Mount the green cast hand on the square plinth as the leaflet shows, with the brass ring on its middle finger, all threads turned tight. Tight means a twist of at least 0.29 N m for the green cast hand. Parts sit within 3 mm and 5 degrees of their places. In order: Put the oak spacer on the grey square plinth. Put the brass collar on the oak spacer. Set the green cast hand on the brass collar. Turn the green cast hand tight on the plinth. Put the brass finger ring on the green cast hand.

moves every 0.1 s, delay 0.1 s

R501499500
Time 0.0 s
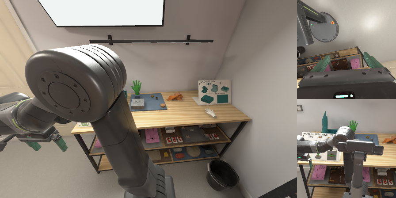C533 R392606314500600500400500502110e475515288

B503498501
B510495503
R502500502 B521489506
B532484508
B540479510
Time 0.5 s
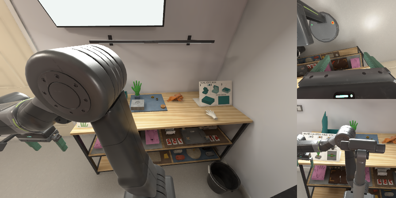C532 R392606314500600500400500502110e476515289

B547476513
B553473515
B557471515
B558471515
B558471516
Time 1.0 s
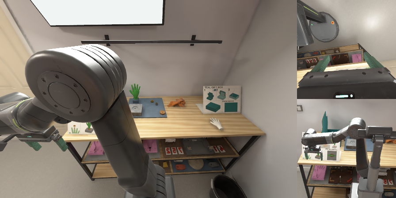C533 R392606314500600500400500502110e475515288

B556472515
B551474514
B545477512
B537481510
B528485508
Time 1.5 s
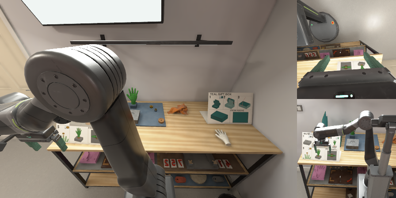C533 R392606313500600500400500502110e474515288

B518490505
B508496502
hold
hold
hold
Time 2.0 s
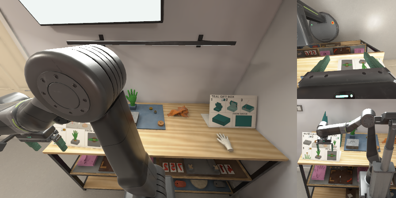C533 R392606314500600500400500502110e475515289

hold
R509503506499496500464
R518506512497491500500
R529510520496486500500
R537514526495482500500
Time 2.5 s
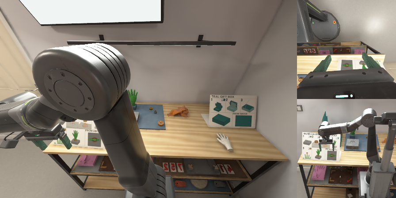C533 R399608318500600496401500490078e478514290

R541516529494479499500
R542516530494478498500
R542516530495478498500
R543516530495478497500
R544516530495478496500
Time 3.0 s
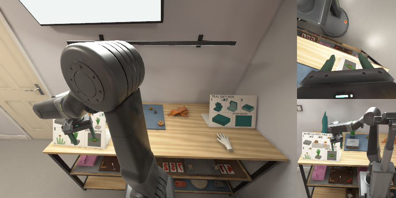C533 R421617334506599487413499451074e482514294

R544517531495479496500
R543517531496479496500
R543516531497478495500
R544516531497478495500
R544516532497478495500
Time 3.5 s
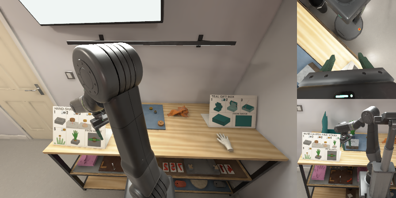C533 R444627351520597483439499421074e479515302

R544516532498478494500
R544516533498478493500
R543516533499478493500
R543516533499478494500
R543516533500477494500
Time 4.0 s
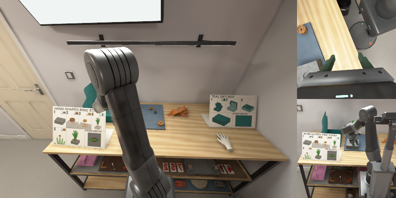C533 R467636368535593490475499403074e477518314

R543516533500477493500
R543516534501478493500
R543516534501478494500
R542516534502478494500
R541515535503478493500
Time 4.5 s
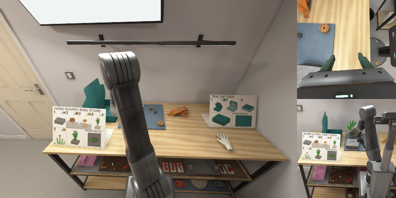C533 R491645386546589507516499401074e478522326

R541515535503477493500
R541515535503477494500
R541515535504478495500
R540516535504478495500
R538515534505478495500
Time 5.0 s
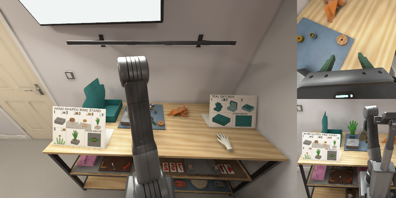C533 R513653405548582530554499416074e488528340

R535514532505479496500
R528512525504483497500
R519508517503488498500
R509503509502493499500
hold
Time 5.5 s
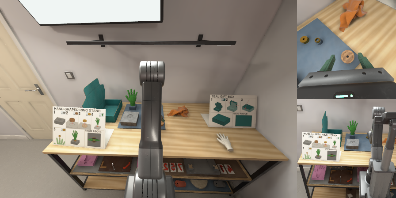C533 R526659417542578546574499433074e503533349

hold
R499499500
hold
hold
R499499499
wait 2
R500499498
